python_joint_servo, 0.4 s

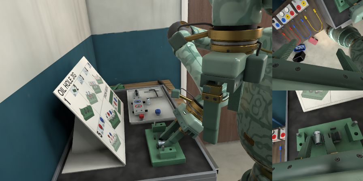R joints 119 -5 -116 108 -148 92 -86, 476 62 1005, 71 0 -70, 0 -100 0, 33. L joints 157 49 -126 106 164 -113 37, 417 272 1204, 1 0 -100, -71 -70 0, 110. Torso joints 318. Base. Camera 577 546 1388, -4 -92 -39, -99 8 -9
right.servo_j([2.073, -0.091, -2.020, 1.878, -2.588, 1.609, -1.498])
right.gripper.move(0.033)
left.servo_j([2.737, 0.854, -2.206, 1.848, 2.859, -1.973, 0.653])
left.gripper.move(0.110)
torso.move(0.318)
base.move(0.000, 0.000, 0.000)

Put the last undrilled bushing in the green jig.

right.servo_j([2.084, -0.091, -2.011, 1.885, -2.579, 1.615, -1.501])
